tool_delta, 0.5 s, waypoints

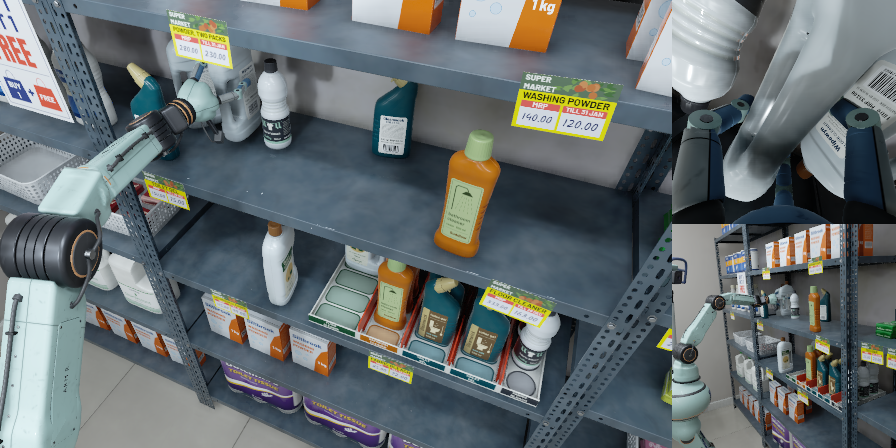R -251 531 1044, 47 -2 88, -88 2 47, 72, tips 0 -45 150, 40 19 148, -36 21 148. Base. Camera 1071, 0 69 72, 100 0 0

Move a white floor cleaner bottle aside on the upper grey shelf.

R496500496500499498485t500529494i491483497m507479496 B500500500
